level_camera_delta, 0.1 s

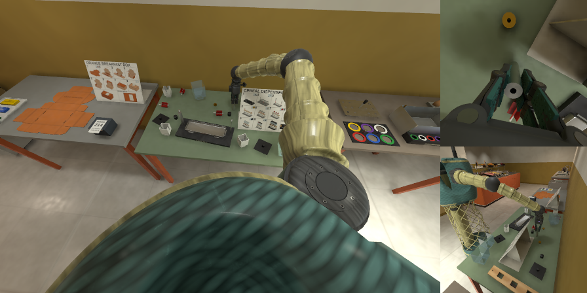R 114 792 948, 1 100 0, 8 0 -100, 21. Base. Head -34 57. Camera 1636, 0 84 54, 100 0 0

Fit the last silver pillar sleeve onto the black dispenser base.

R495466495500500500493 B500500500 E501500
